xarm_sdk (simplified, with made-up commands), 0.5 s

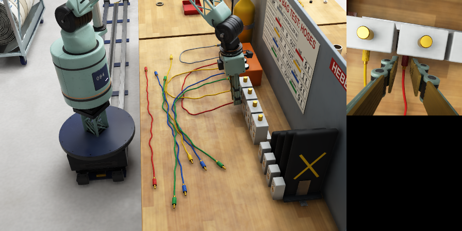R 943 -11 865, 12 8 -99, 58 -82 1, 28. Base. Camera 1419 -1261 1895, -41 64 -65, 86 51 -4
arm.set_servo_cartesian([942.9, -11.2, 865.0, 179.6, -8.2, 35.4])
arm.set_gripper_position(137)
base.move(0.0, 0.0, 0.0)

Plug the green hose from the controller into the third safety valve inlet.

arm.set_servo_cartesian([948.0, -85.1, 904.4, 179.9, -8.1, 23.8])
base.move(0.1, 0.0, 0.0)
